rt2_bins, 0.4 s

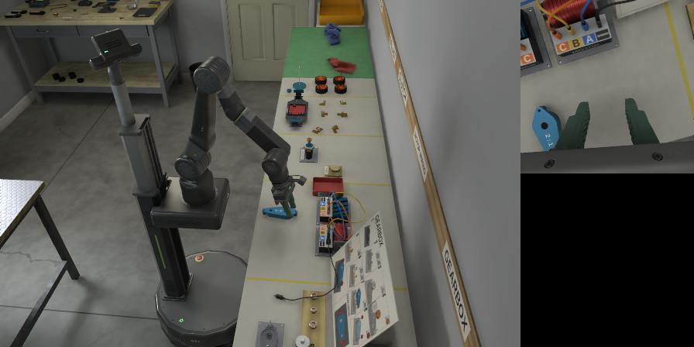R 472 -173 194, 26 -5 -96, -21 -98 0, 40. Base. Camera 558 -1368 1350, -13 77 -63, 99 12 -5

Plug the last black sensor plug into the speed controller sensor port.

0 128 127 128 128 128 128 162 142 29 128
